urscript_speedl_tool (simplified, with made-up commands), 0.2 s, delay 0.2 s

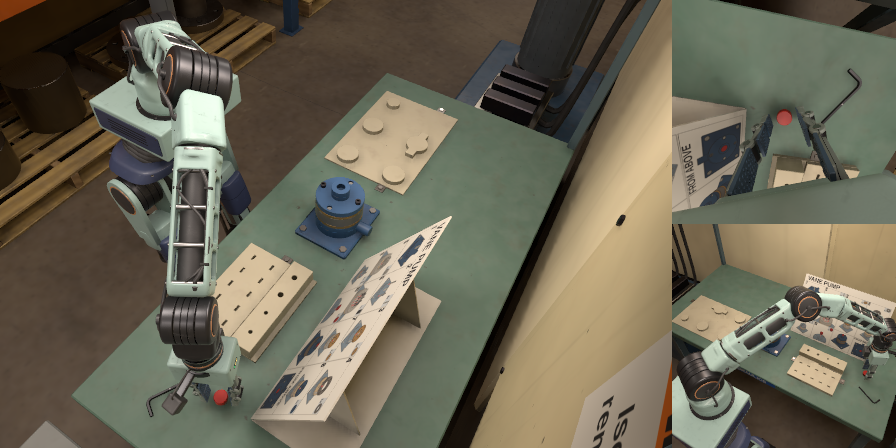R -172 894 314, 0 100 -1, -99 0 12, 44. Base. Camera 924, 3 78 62, 100 -4 0

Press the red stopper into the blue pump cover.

speedl(in_tool([-0.001, 0.000, 0.002, 0.00, 0.00, 0.00]), a=5)
rq_move(232)
set_base([0.000, 0.000, 0.00])
